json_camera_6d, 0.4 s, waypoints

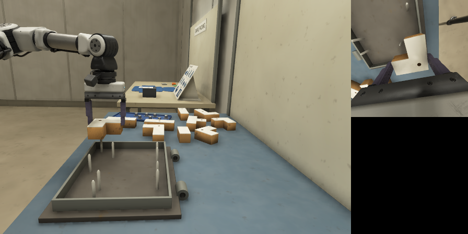R -215 12 711, -3 97 24, -100 -1 -9, 88. Base. Camera 316, 3 -97 -25
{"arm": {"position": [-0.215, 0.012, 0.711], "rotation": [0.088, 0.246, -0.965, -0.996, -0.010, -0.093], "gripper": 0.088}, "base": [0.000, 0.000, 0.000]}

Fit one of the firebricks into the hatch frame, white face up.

{"arm": {"position": [-0.215, 0.020, 0.713], "rotation": [0.088, 0.245, -0.965, -0.996, -0.010, -0.093], "gripper": 0.078}, "base": [0.000, 0.000, 0.000]}
